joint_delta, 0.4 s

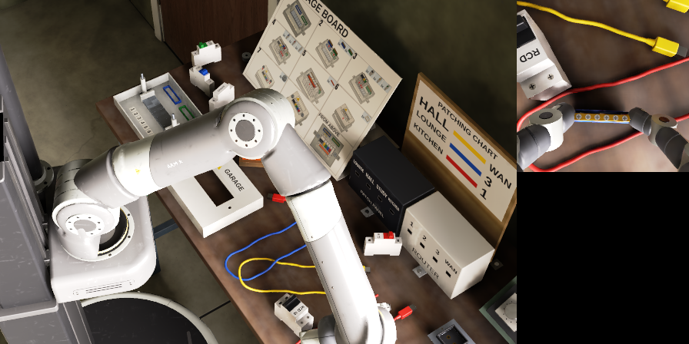R joints 9 50 -42 99 27 88 -101, 497 -238 39, 1 45 -89, 100 -1 1, 51, tips 0 -39 176, 30 110 168, 0 35 178, -30 110 168. Torso joints 718. Camera 188 -936 1521, 13 60 -79, 98 -20 0

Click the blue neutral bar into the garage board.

R490486486502486517501485t500510498i500491506m500485497r500489507
